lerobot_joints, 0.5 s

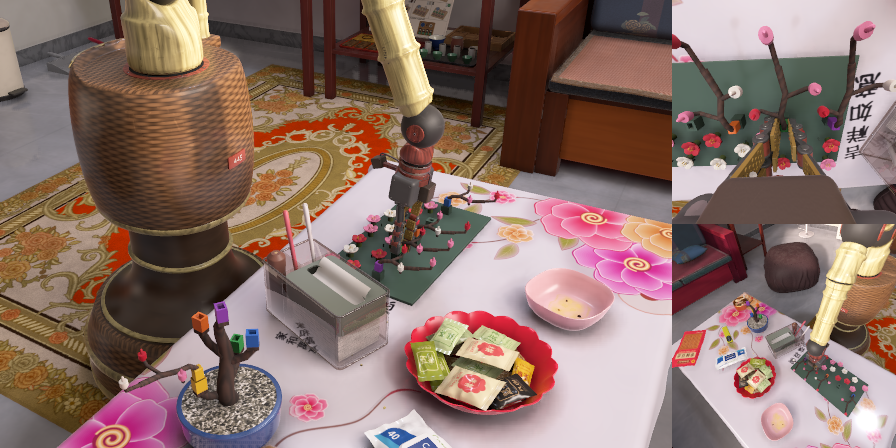R joints -5 46 37 75 2 29 6, 573 50 53, -14 1 -99, -7 -100 0, 12. Torso joints 67. Base. Camera 1082 -1112 855, -42 75 -51, 87 49 -1
{"j1.pos": -4.7, "j2.pos": 46.5, "j3.pos": 37.1, "j4.pos": 74.8, "j5.pos": 2.4, "j6.pos": 29.4, "j7.pos": 6.3, "grip.pos": 9, "t1.pos": 66.7, "forward.pos": 0.0, "left.pos": 0.0, "turn_left.pos": 0.0}

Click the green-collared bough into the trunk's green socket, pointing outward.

{"j1.pos": -4.2, "j2.pos": 41.3, "j3.pos": 36.7, "j4.pos": 78.1, "j5.pos": 2.3, "j6.pos": 31.5, "j7.pos": 3.2, "grip.pos": 0, "t1.pos": 66.7, "forward.pos": -0.1, "left.pos": 0.1, "turn_left.pos": 0.0}
